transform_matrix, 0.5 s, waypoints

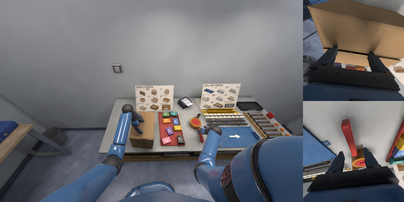R 459 -541 76, 41 -12 -91, 29 96 0, 58. L 531 -7 209, -8 -34 -94, 97 -23 0, 94. Base. Camera 102 -13 932, 69 -12 -71, -17 -99 0
right matrix: -0.868 0.286 0.406 0.459 0.260 0.958 -0.119 -0.541 -0.423 0.002 -0.906 0.076; gripper: 0.058
left matrix: 0.211 0.974 -0.079 0.531 0.911 -0.225 -0.344 -0.007 -0.353 0.000 -0.936 0.209; gripper: 0.094
base: 0.000 0.000 0.000

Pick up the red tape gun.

right matrix: -0.870 0.285 0.402 0.466 0.259 0.958 -0.119 -0.541 -0.419 0.001 -0.908 0.072
left matrix: 0.204 0.976 -0.077 0.534 0.914 -0.218 -0.342 -0.006 -0.350 -0.001 -0.937 0.192
base: 0.000 0.000 0.001
